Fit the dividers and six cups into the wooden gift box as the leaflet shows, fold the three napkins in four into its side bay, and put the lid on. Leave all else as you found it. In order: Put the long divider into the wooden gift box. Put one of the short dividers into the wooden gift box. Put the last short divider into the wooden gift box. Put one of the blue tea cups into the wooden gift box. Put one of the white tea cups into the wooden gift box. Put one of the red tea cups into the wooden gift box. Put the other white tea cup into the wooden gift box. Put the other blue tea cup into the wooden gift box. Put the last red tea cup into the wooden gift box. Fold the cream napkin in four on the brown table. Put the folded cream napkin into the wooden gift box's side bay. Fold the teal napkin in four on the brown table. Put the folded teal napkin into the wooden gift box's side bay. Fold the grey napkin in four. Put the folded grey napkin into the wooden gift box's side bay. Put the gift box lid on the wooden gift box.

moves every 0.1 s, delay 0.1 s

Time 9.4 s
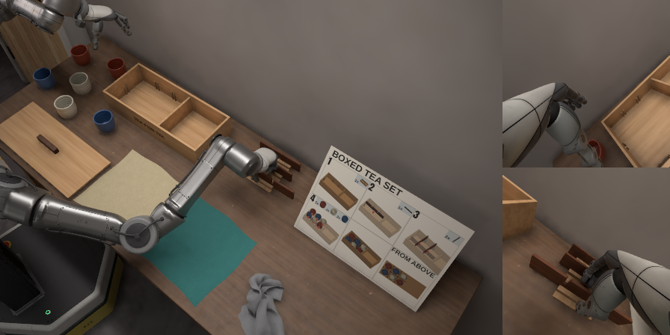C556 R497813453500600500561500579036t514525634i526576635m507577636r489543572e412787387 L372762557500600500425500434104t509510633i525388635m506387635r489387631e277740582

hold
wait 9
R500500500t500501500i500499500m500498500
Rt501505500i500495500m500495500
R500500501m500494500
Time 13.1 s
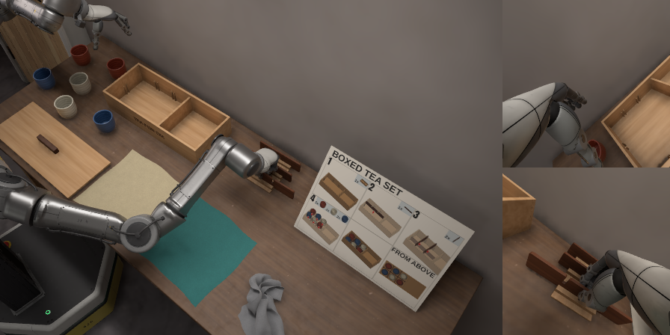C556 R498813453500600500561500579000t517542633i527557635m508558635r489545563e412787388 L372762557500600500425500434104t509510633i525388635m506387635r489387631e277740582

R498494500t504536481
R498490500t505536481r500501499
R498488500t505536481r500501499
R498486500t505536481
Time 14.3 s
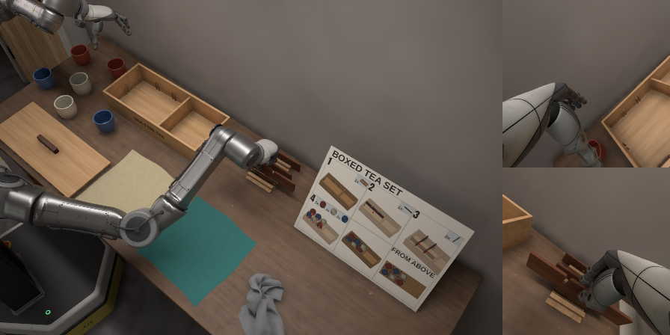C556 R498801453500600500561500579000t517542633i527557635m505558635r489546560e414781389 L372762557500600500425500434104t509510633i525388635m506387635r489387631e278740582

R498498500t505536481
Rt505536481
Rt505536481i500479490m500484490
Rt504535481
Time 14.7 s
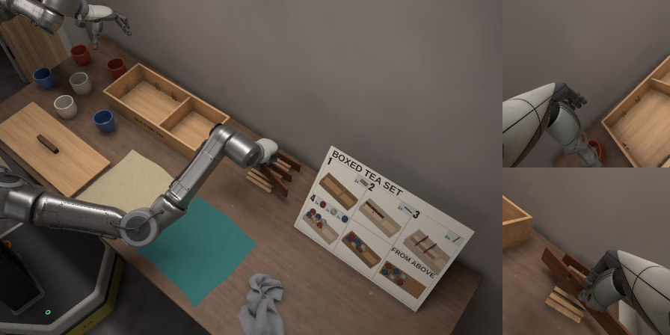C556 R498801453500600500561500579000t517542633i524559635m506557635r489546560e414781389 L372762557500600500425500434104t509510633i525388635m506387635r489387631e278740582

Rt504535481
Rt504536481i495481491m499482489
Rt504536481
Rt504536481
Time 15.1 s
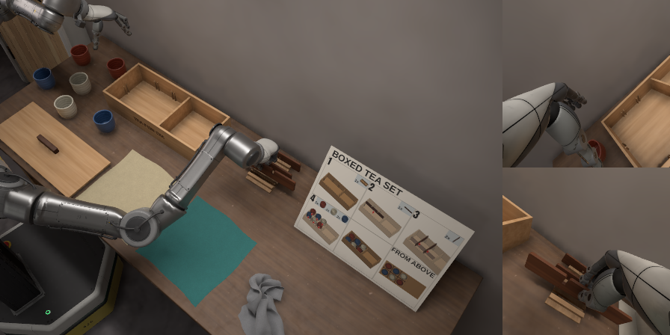C556 R498801453500600500561500579000t517541634i530556634m506558635r489546560e414781389 L372762557500600500425500434104t509510633i525388635m506387635r489387631e277740582

R498498500t504536481i491483492
R495494502t504537481 L497500501500502500500
R492489504t504537481i491483491m499481488 L494501503500503500500
R487482506t504536481i493481490 L491502505500505499500
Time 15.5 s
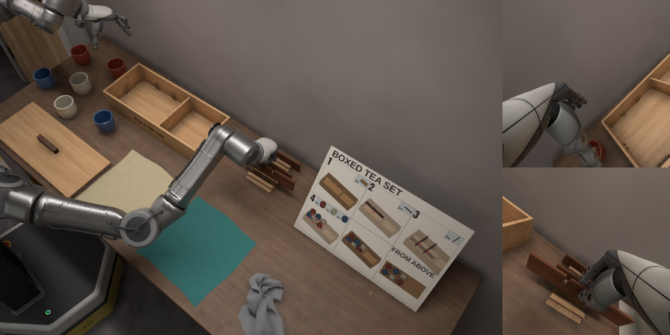C556 R496799454500600500561500579000t517542633i529557635m506558635r489546560e414780389 L371762558500600500424500435104t509510633i525388635m506387635r489387631e276740583

R483476508t504536481 L489502506500508499500
R480474511t504536481m498481489 L487503507500509500500
R479475513t504536481i498481491m498483490 L486504508500509500500
R477480515t504536481 L487504508500510500500
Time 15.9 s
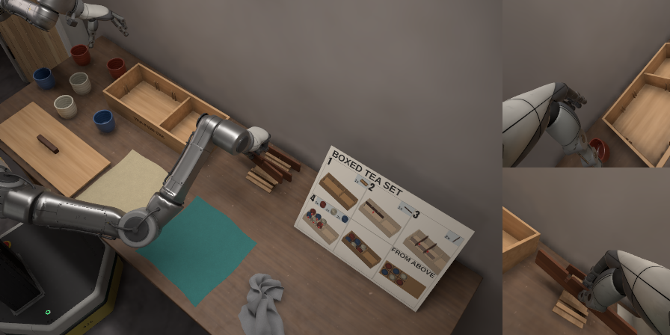C556 R488788459500600500561500579000t517541634i526558635m506557635r489546560e414778388 L365764561500600501415500447104t509510633i525388635m506387635r489387631e269743586

R475484517t504536481 L486504508500510500500
R473491519501500500500t504537480m500482489 L486504508499510500500
R472496521t504537481 L486504508499510500500
R471499522t504537481 L486504508500510500500
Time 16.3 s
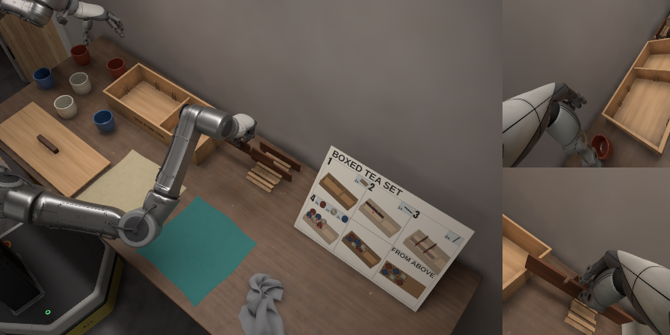C556 R478785467501600501561499579000t517541634i529556634m505557635r489546560e414779388 L361766564500600500409500459104t509510633i525388635m506387635r489387631e260746588

R471499523500500500500t504537481 L487504507500510500500
R471499523501500499500t504537480i492482491 L487504507500510500500
R470500523t504537480 L486504508500510500500
R470500522t504537480 L486504508499509500500
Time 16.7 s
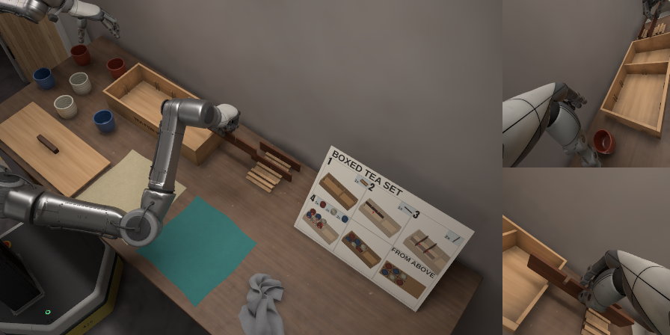C556 R464786478502600501562498579000t517542633i522559635m505556634r489546560e414782390 L355768568500600501403500476104t509510633i525388635m506387635r489387631e252749590

R471500522t504536481m500484490 L486503508499509500500
R471499522501500499500t504536481 L486504508500510500500
R471500523t503536481 L487504508500510500500
R471500522t503536481m499484491 L487505508500510500500
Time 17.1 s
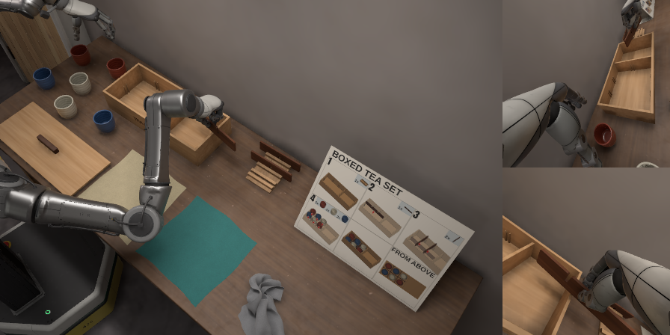C556 R453786487503600502562496579000t517542633i522559635m506556634r489546560e414785395 L350770571500600500401500489104t509510633i525388635m506387635r489387631e244751591

R471500523501499500500t503536481 L487504507500510500500
R472499522t503536481m499485491 L486504507500510500500
R471500522t502536481 L487504507500509500500
R471500522t502536481 L488503507500509500500
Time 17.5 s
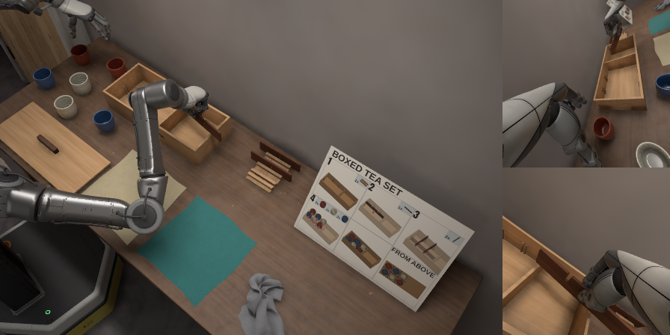C556 R441786497504600503561495579000t517542633i522559635m506556634r489546560e414787403 L345772575500600501400500504104t509510633i525388635m506387635r489387631e238753591

R471500522501500499500t502536481m499484490 L489503506499509500500
R471499522t502536481 L491502504499507500500
R471500522t501536481m499484491 L493501503500504500500
R471500522t501536481m498485491 L496501501
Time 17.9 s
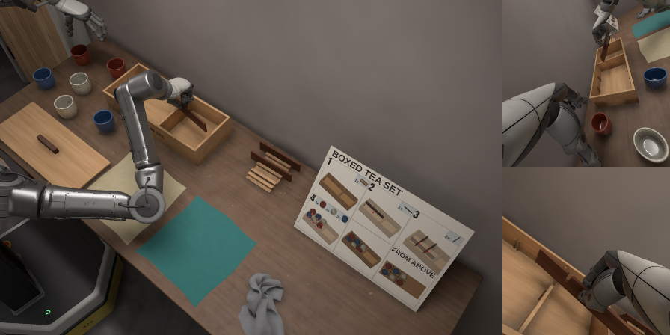C556 R427787508505600504561494579000t517542633i522558635m507556634r489546560e414788412 L341774577500600500401500514104t509510633i525388635m506387635r489387631e234754590

R471500522t501536481 L498500500500501500500
R472500522501500499500t501536481
R472500522t500536481m500484490e497499523
R471500522t500536481 Le503498500
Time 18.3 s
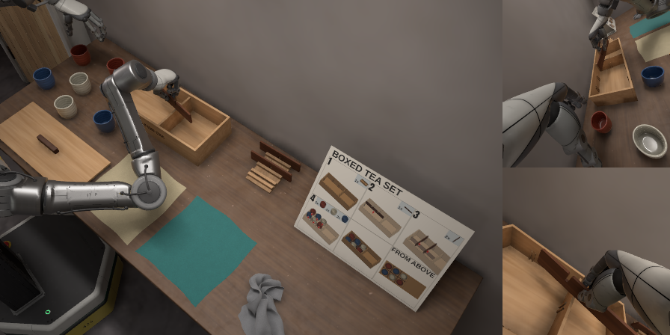C556 R415787519506600505561493579000t517542633i521559635m507556634r489546560e413788423 L341774577500600500401500515104t509510633i525388635m506387635r489387631e234754590

R471500521501499500500t500536481m500484491
R472501521t500536481m498485491
R472503521501500499500t499536481
R473506519t499536481
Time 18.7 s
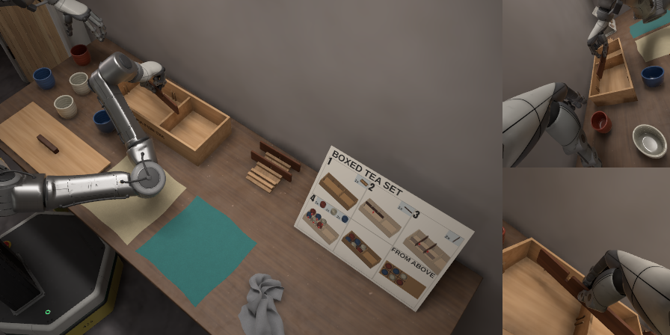C556 R403788528507600506561491579000t517542633i521559635m506556634r489546560e410788434 L341774578500600500401500515104t509510633i525388635m506387635r489387631e233753590

R476507517t499535481
R481506513t499535481e496497514
R487504508t498535481e501489505
R493501503t498535482e502492500
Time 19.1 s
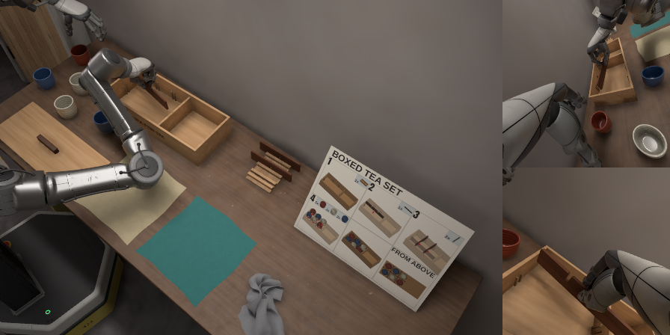C556 R396791534507600505561491579000t517542633i521559635m506556634r489546560e409787440 L340774578500600500401500515104t509510633i525388635m506387635r489387631e233753590

Rt498535482e501497499
R499499499t498535482
Rt497535482
R500499499t497535482
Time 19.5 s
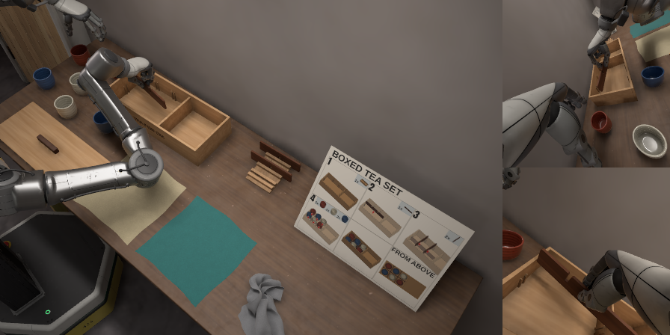C556 R396791534507600506561491579000t517542633i521559635m506556634r489546560e409786440 L340774578500600500401500515104t509510633i525388635m506387635r489387631e233753590

Rt497535482
R501499498t496535482
R502499497t496535482 L500498497
Rt496535482
Rt496535482
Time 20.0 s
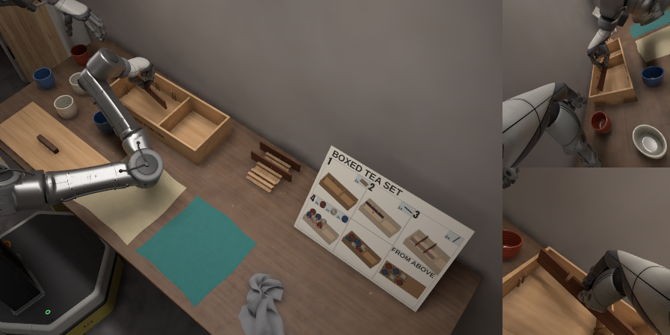C556 R396791534507600506561491579000t517542633i521559635m506556634r489546560e409786439 L341774577500600500401500515104t509510633i525388635m506387635r489387631e233753590

Rt495535481
Rt495535482
Rt495535482
Rt494535482
Rt494535482
Rt494535482
Rt494535482
Rt493535482
Rt493535482
Rt493535482i499479490
Rt493535482m500485492
Rt493535482i498481491
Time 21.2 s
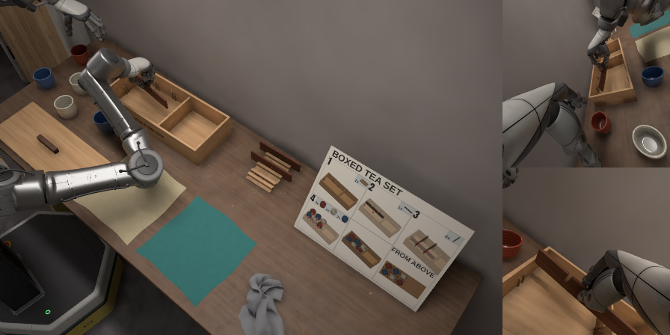C556 R396791534507600506561491579000t517542633i526558635m505557635r489546560e409786439 L341774577500600500401500515104t509510633i525388635m506387635r489387631e233753590

Rt493535481i496485493m500483490
Rt493536481i495488494
Rt493536481
Rt493534482i495483492
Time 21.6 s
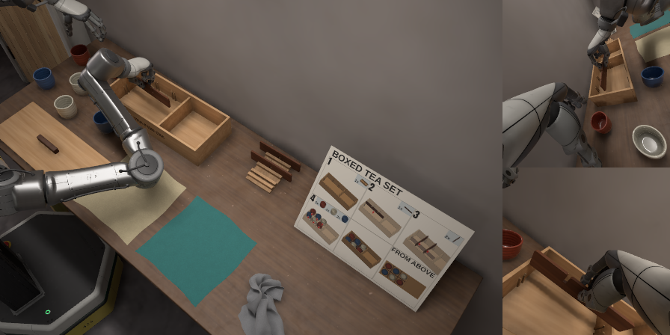C556 R396791534507600506561491579000t517542633i527559635m506557635r489546560e409786439 L341774577500600500401500515104t509510633i525388635m506387635r489387631e233753590

Rt493534482
Rt493534482
Rt493534482i496481491
Rt493534482
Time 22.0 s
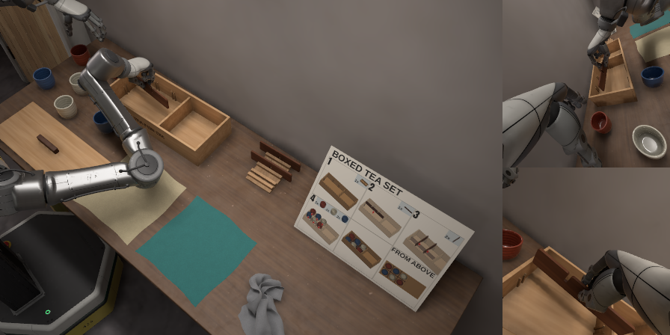C556 R396791534507600506561491579000t517543633i522560635m506557635r489546560e409786439 L341774577500600500401500515104t509510633i525388635m506387635r489387631e233753590

Rt493533483i498478490
Rt493533483i502475488m499485491
Rt493533483i500477489
Rt493534482i497484492m498483490
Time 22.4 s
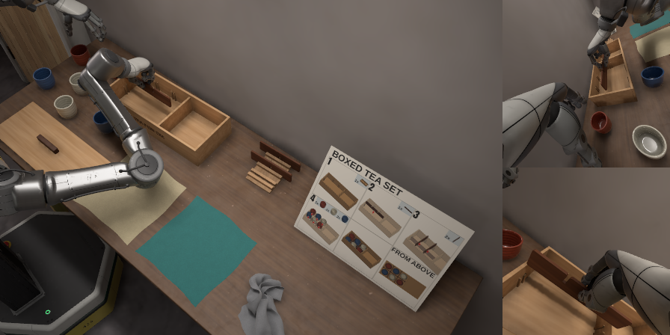C556 R396791534507600506561491579000t517542633i525557635m510558635r489546560e409786439 L341774577500600500401500515104t509510633i525388635m506387635r489387631e233753590

Rt493535482i497485493m496484491
Rt493534482i497486493m496483490
Rt493534482m499481489
Rt493534483i496484493
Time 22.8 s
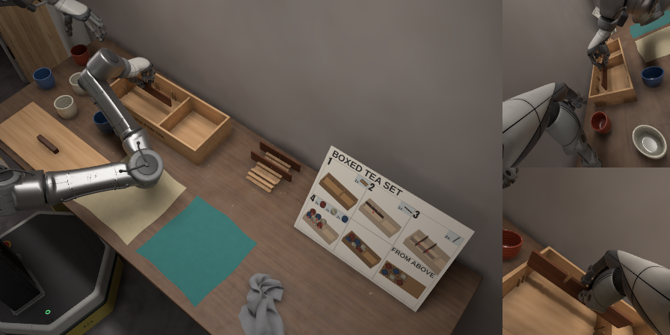C556 R396791534507600506561491579000t517542633i527558635m506558635r489546560e409786439 L341774577500600500401500515104t509510633i525388635m506387635r489387631e233753590

Rt493534483i495486494
Rt493534483
Rt493534483i496484493
Rt493533483i496482492m499482489
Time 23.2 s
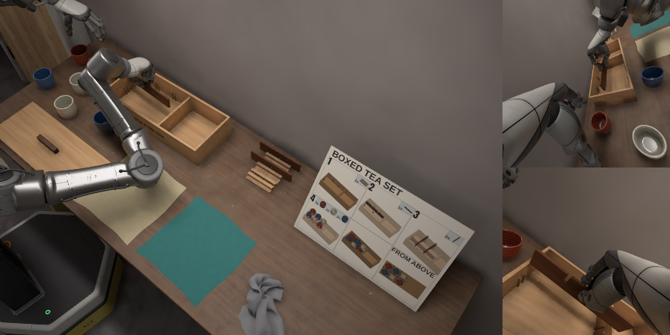C556 R396791534507600506561491579000t517542633i526559635m506557635r489546560e409786439 L341774577500600500401500515104t509510633i525388635m506387635r489387631e233753590

Rt492530486i497485494m499484491
Rt491524489i498488495m499487493
Rt492520492i499489496m498491495
Rt493518493i498493497m498492496
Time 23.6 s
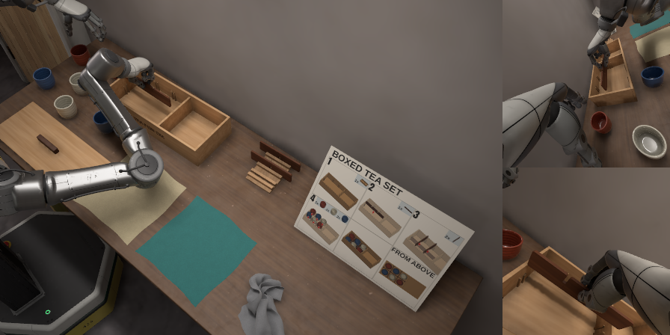C556 R396791534507600506561491579000t517541633i526558635m506558635r489546560e409786439 L341774577500600500401500515104t509510633i525388635m506387635r489387631e233753590

Rt493516494
Rt494514495i498494497m499493496
Rt494513496
Rt494513496i499494498m499494497
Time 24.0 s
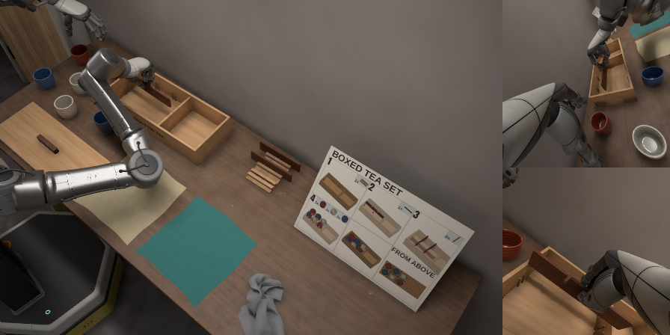C556 R396791534507600506561491579001t517541634i525558635m507558635r489546560e409786439 L341774577500600500401500515104t509510633i525388635m506387635r489387631e233753590

Rt495512496
Rt495512496i499495498
Rt495512496
Rt495512496
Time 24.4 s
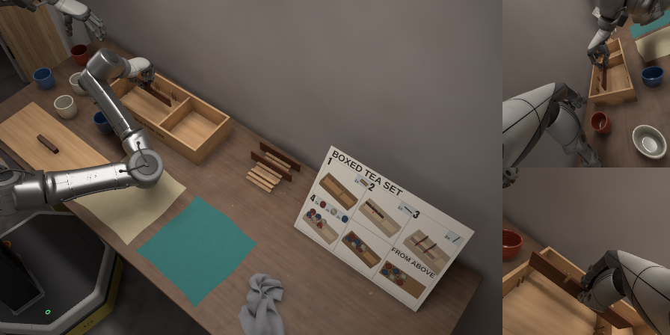C556 R396791534507600506561491579001t517541634i525559635m507558635r489546560e409786439 L341774577500600500401500515104t509510633i525388635m506387635r489387631e233753590

Rt495511496
Rt495511496m500495497
Rt495511496
Rt495511496
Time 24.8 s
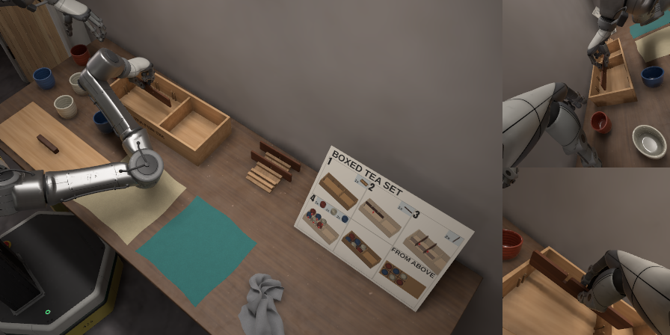C556 R396791534507600506561491579002t517541634i525559635m507558635r489546560e409786439 L341774577500600500401500515104t509510633i525388635m506387635r489387631e233753590

Rt495511496
Rt495511496
Rt495511496
Rt495511497
Rt495511497
Rt495511496
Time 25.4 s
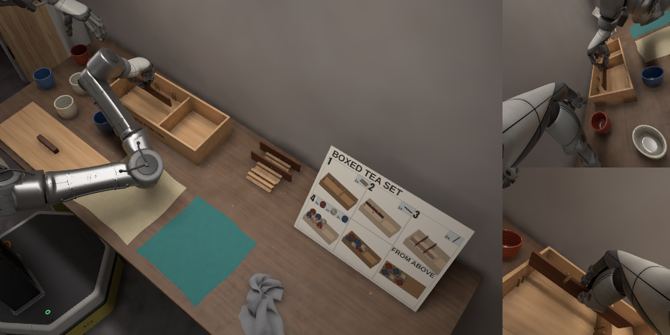C556 R396791534507600506561491579002t517541634i525559635m507558635r489546560e409786439 L341774577500600500401500515104t509510633i525388635m506387635r489387631e233753590

Rt495511496
Rt495511496
Rt495511496
Rt495511496
Rt495511496
Rt495511496
Rt495511496
Rt495511496
Rt495511496
Rt495511496
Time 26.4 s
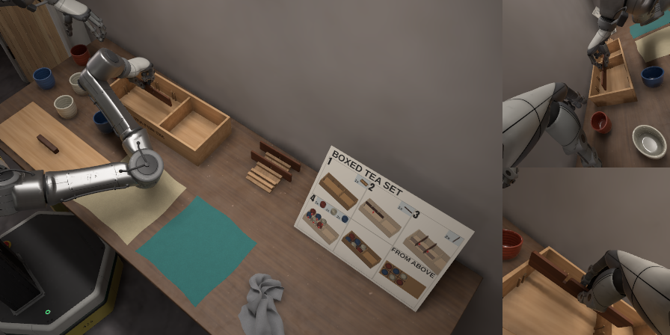C556 R396791534507600506561491579002t517541634i525559635m507558635r489546560e409786439 L341774577500600500401500515104t509510633i525388635m506387635r489387631e233753590

Rt495511497i500496499
Rt495511497
R500500499499500501500t495511496
Rt495511496
R499500499499499501500t495511496
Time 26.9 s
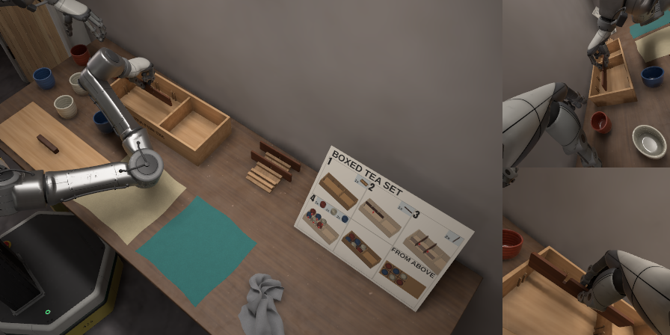C556 R396792534506600505561493579002t517541634i526559635m507558635r489546560e409786440 L341774577500600500401500515104t509510633i525388635m506387635r489387631e233753590

R499501499498499502500t495511496
R500502499498499502500t495511496
R500503499498499502500t495511496
R500505499t495511496
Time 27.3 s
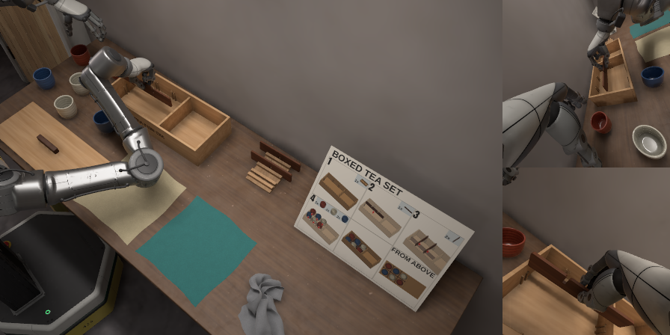C556 R396793534503600502560497580002t517541634i526559635m507558635r489546560e409786440 L341774577500600500401500515104t509510633i525388635m506387635r489387631e233753590

R500506499t495511496
R500507498t495511496
R499507498t495511496
R499507499t495511496
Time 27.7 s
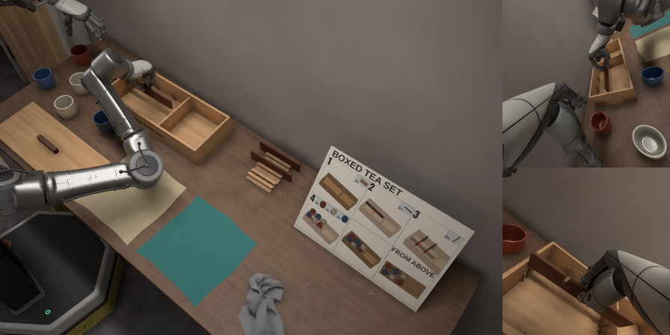C556 R396796534503600501560497580002t517541634i526559635m507558635r489546560e409788439 L341774577500600500401500515104t509510633i525388635m506387635r489387631e233753590

R500508499t495511496
R500508498t495511496
R500507498t495511496
R500507499t495511496
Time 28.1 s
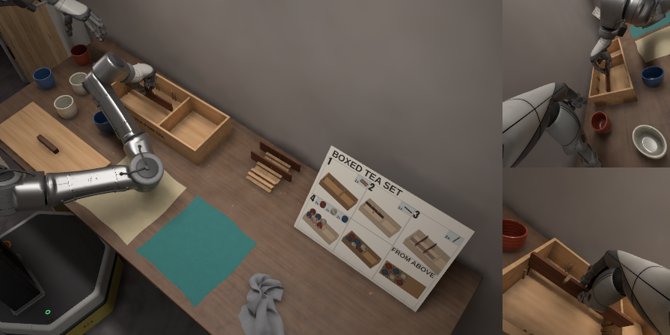C556 R396800534503600501560497580002t517541634i526559635m507558635r489546560e408790438 L341774577500600500401500515104t509510633i525388635m506387635r489387631e233753590

R500507499t495511496
R499506499t495511496
R499505499t495511496
R500504499t495511496
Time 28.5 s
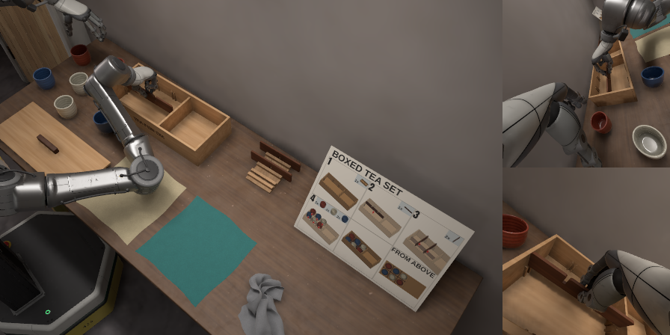C556 R396803534503600501560497580002t517541634i526559635m507558635r489546560e408792438 L341774577500600500401500515104t509510633i525388635m506387635r489387631e233753590

R500503498t495511496
Rt495511496
Rt495511496
Rt495511496
Rt495511496
R500499499t495511496
Rt495511496
Rt495510496i498495498
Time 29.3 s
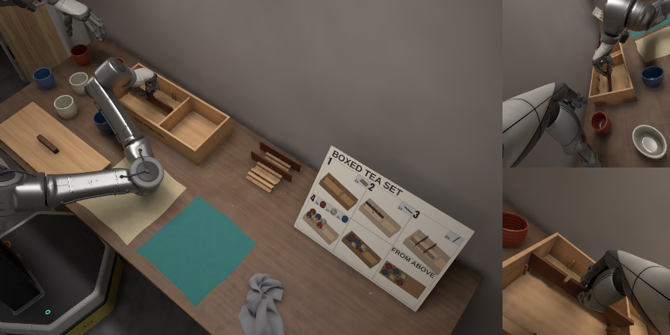C556 R396804534503600501560497580002t517540634i526559635m507558635r489546560e408793437 L341774577500600500401500515104t509510633i525388635m506387635r489387631e233753590

Rt495510496
Rt495511496
Rt495511497
R500500499t495511497
R500501499t495511497
R499502499t495511496
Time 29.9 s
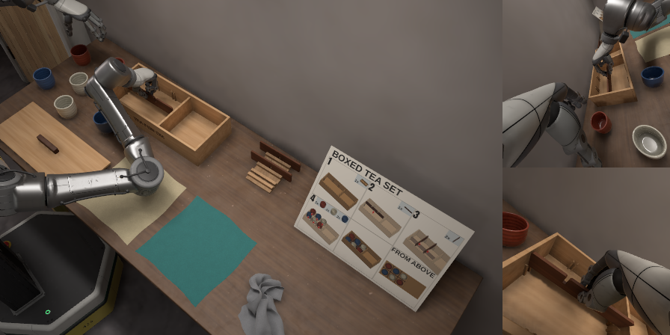C556 R396804534503600501560497580002t517540634i525559635m507558635r489546560e408793437 L341774577500600500401500515104t509510633i525388635m506387635r489387631e233753590

R499503499t495511496
R500504498t495511496
R500505498501500500500t495511496
R500504499t495511496
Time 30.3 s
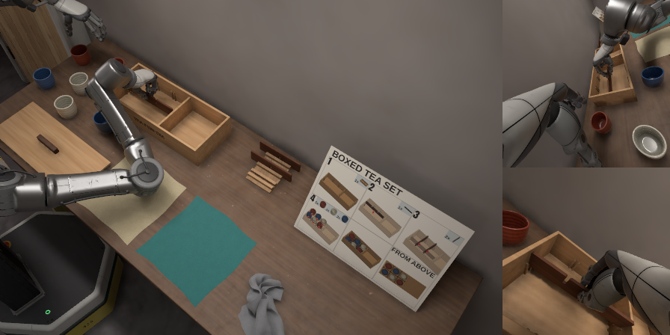C556 R396806534503600501560497580002t517541634i525559635m507558635r489546560e408795437 L341774577500600500401500515104t509510633i525388635m506387635r489387631e233753590

R500504499t495511496
R500504499t495511496
R500504499t495511496
R500503498501500500500t495511496
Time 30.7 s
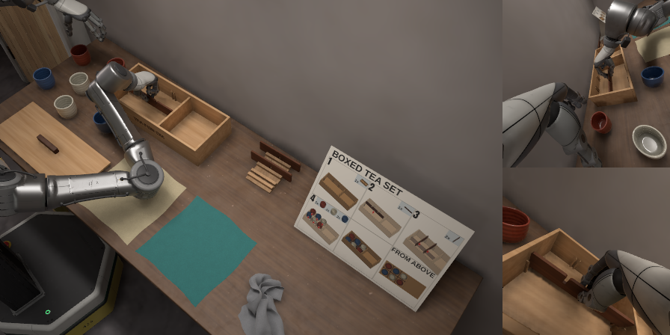C556 R396808534503600502560497580002t517541634i525559635m507558635r489546560e407796436 L341774577500600500401500515104t509510633i525388635m506387635r489387631e233753590

Rt495511496
R500500499t495511496
Rt495511496
Rt495511496
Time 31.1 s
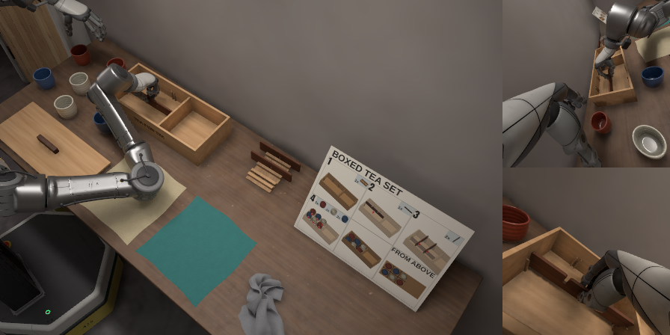C556 R396809534503600503560496580002t517541634i525559635m507558635r489546560e407797435 L341774577500600500401500515104t509510633i525388635m506387635r489387631e233753590

Rt495511496
Rt495511496
Rt495511496
Rt495511496
Rt495511496
Rt495511496
Rt495511496
Rt495511497
R500500498t495511497
R500502498t495511496
R500504499t495511496
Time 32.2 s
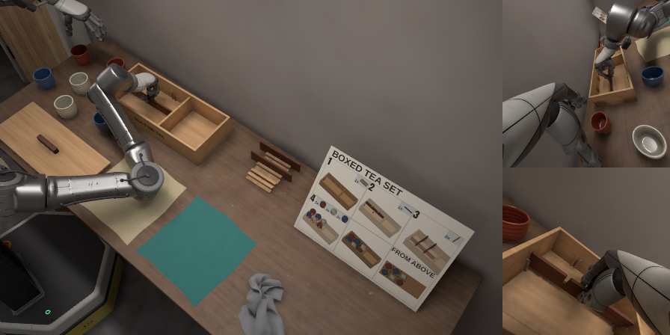C556 R396810534503600503560496580002t517541634i525559635m507558635r489546560e407797435 L341774577500600500401500515104t509510633i525388635m506387635r489387631e233753590

R500504499t495511496
R500504499t495511496
R500504498t495511496
R500505498t495511496
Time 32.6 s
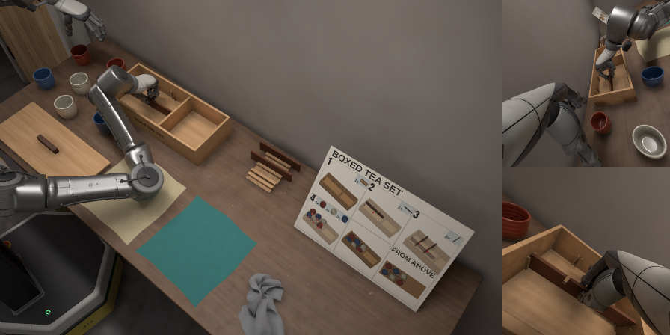C556 R396812534503600503560496580002t517541634i525559635m507558635r489546560e407798435 L340774577500600500401501515104t509510633i525388635m506387635r489387631e233753590

R500505499t495511496
R500504499t495511496
R500502499t495511496
R499501498t495511497
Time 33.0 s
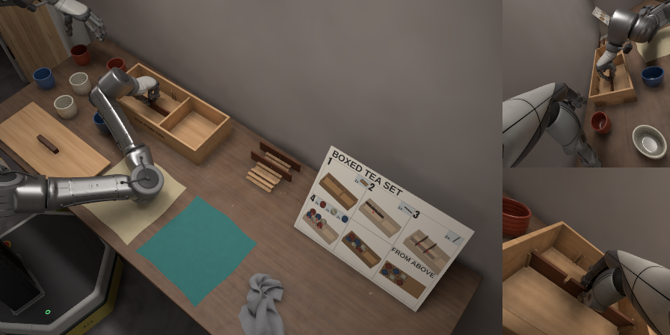C556 R396814534503600503560496580002t517541634i525558635m507558635r489546560e407799434 L341774577500600500401500515104t509510633i525388635m506387635r489387631e234753590

Rt495511497
R500501499t495511497
Rt495511496
Rt495511496
